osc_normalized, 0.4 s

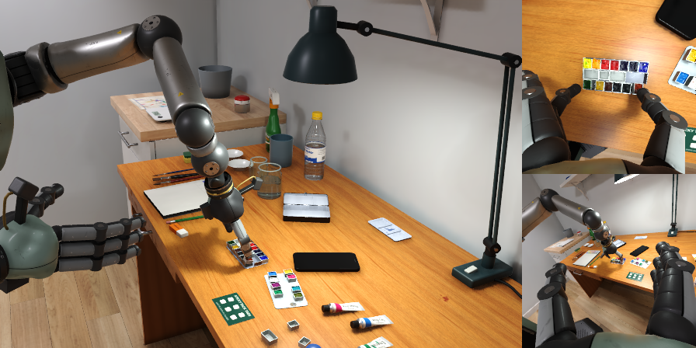R 567 -178 1058, 17 98 -7, 96 -18 -23, 126, tips 0 -75 145, 23 74 147, 0 74 147, -23 74 147. L 609 255 796, 12 32 -94, 72 -68 -14, 84, tips 0 52 145, 23 -100 132, 0 -50 147, -23 -102 129. Camera 983 -681 1375, -30 87 -38, 94 33 1

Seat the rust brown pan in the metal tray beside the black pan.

[0.002, -0.002, -0.002, 0.000, 0.000, 0.000, -1.00, 0.000, 0.000, 0.000, 0.000, 0.000, 0.000, 0.000, 0.000, 0.000, 0.000, 0.000, 0.000, -0.021, 0.009, -0.067, -0.005, -0.019, -0.006, -0.33, 0.000, 0.000, 0.000, 0.000, 0.000, 0.000, 0.000, 0.000, 0.000, 0.000, 0.000, 0.000]
